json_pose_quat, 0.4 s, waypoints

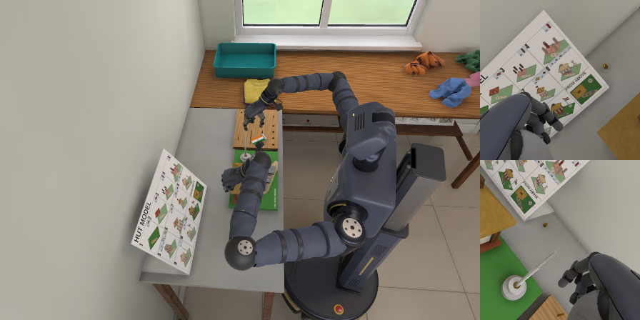R 520 -267 185, 0 0 -100, 82 57 0, 37, tips 15 11 124, 15 82 125, 6 44 74, -10 40 66, -22 39 59. L 483 98 209, 0 0 -100, -99 -13 0, 27, tips 14 -17 124, 15 -76 126, 6 -43 74, -10 -40 66, -21 -40 59. Base. Camera 201 717 1187, 24 -59 -77, -94 -33 -4
{"right": {"position": [0.520, -0.267, 0.185], "rotation": [0.001, 0.464, 0.886, -0.001], "gripper": 0.037, "thumb": [0.015, 0.011, 0.124], "index": [0.015, 0.082, 0.125], "middle": [0.006, 0.044, 0.074], "ring": [-0.010, 0.040, 0.066], "little": [-0.022, 0.039, 0.059]}, "left": {"position": [0.483, 0.098, 0.209], "rotation": [0.000, -0.753, 0.659, -0.002], "gripper": 0.027, "thumb": [0.014, -0.017, 0.124], "index": [0.015, -0.076, 0.126], "middle": [0.006, -0.043, 0.074], "ring": [-0.010, -0.040, 0.066], "little": [-0.021, -0.040, 0.059]}, "base": [0.000, 0.000, 0.000]}

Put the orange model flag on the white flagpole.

{"right": {"position": [0.504, -0.320, 0.127], "rotation": [0.000, 0.251, 0.968, 0.000], "middle": [0.006, 0.043, 0.074], "little": [-0.021, 0.039, 0.059]}, "left": {"position": [0.484, 0.098, 0.209], "gripper": 0.028, "thumb": [0.015, -0.017, 0.124], "middle": [0.006, -0.043, 0.075]}}
